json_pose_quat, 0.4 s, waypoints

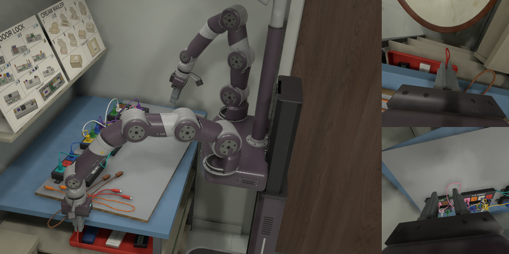R 335 -259 208, 25 -2 -97, 8 100 0, 36. L 526 399 -17, 0 0 -100, 100 8 0, 4. Base. Camera -16 1422 1074, 13 -85 -51, -98 -19 6
{"right": {"position": [0.335, -0.259, 0.208], "rotation": [0.127, 0.041, 0.991, -0.007], "gripper": 0.036}, "left": {"position": [0.526, 0.399, -0.017], "rotation": [0.001, -0.676, -0.736, 0.000], "gripper": 0.004}, "base": [0.000, 0.000, 0.000]}

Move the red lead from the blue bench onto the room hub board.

{"right": {"rotation": [0.129, 0.042, 0.991, -0.005]}, "left": {"position": [0.526, 0.399, -0.002], "rotation": [-0.002, -0.675, -0.738, 0.005], "gripper": 0.000}, "base": [0.000, -0.001, 0.000]}
